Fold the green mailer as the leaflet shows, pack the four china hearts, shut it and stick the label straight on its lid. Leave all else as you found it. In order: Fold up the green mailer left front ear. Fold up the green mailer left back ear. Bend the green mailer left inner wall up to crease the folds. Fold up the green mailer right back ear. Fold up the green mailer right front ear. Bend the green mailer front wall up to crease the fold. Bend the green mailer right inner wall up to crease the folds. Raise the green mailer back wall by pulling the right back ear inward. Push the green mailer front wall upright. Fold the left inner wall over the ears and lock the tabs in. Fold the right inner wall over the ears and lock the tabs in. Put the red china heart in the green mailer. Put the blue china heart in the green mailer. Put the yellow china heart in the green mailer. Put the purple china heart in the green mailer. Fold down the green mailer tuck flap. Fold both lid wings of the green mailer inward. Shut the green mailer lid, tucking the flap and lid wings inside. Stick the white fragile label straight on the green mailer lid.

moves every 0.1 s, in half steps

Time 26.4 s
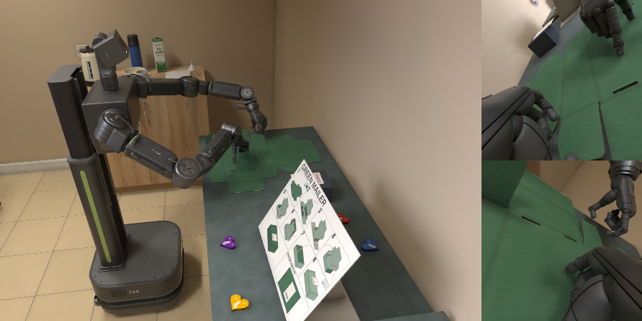C532 R491721616500600499540501592063t513488602i513591603m505537563r491534555l482533551e443688534 L515718662507599487452515587028t515488590i513431592m505463563r492467556l482467550e431666693

Ri501505497 L499548502
Ri501505497 L501530492498500499500
Ri501505497 L503516484t499501500
Ri501505497 L504510477t499501500
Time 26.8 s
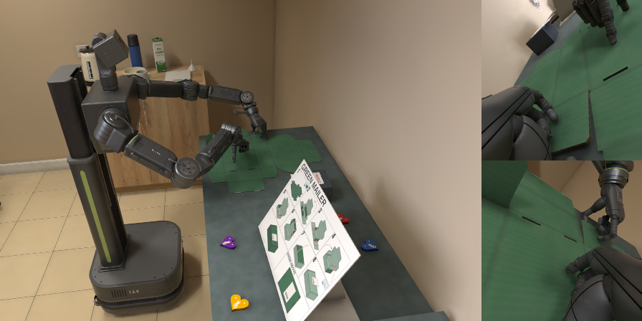C532 R491721616500600499540501592062t512489602i513591603m505537563r491534555l482533551e443688534 L515723662508599485452517586030t513490591i513431592m505463563r492467556l482467550e431669691

L504508476
L503502479502500501500
L502492486t501501500e505484504
L502476486505500502500e504476506
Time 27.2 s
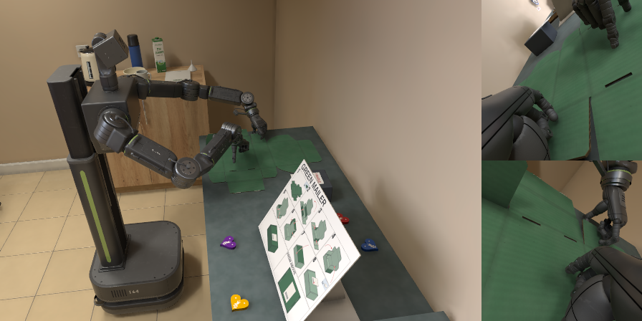C532 R491721616500600499540501592063t513488602i513591603m505537563r491534555l482533551e443688534 L516723659508599486453516587031t512491591i513431592m505463563r492467556l482467550e432669691

L502458486506500505500e505466504
Ri501505497 L504446477508500506500e507462499
Ri501505497 L504442467
Ri501505497 L507442442t501500500
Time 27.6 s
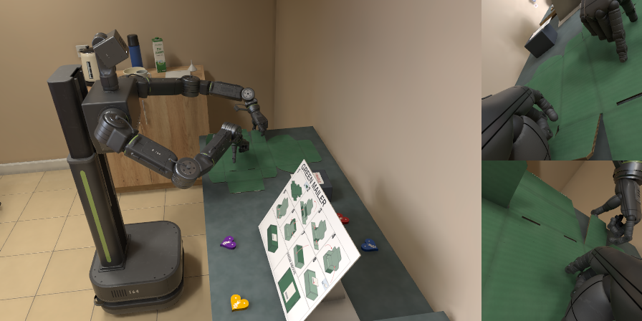C532 R491721616500600499540501592063t513488602i513591603m505537563r491534555l482533551e443688534 L516715656505599490452512587031t512491591i513431592m505463563r492467556l482467550e433663691

Ri501505497 L510450419502500501500
Ri501505497 L513474398
Ri501505497 L513502389
Ri501505497 L512532396t500499500
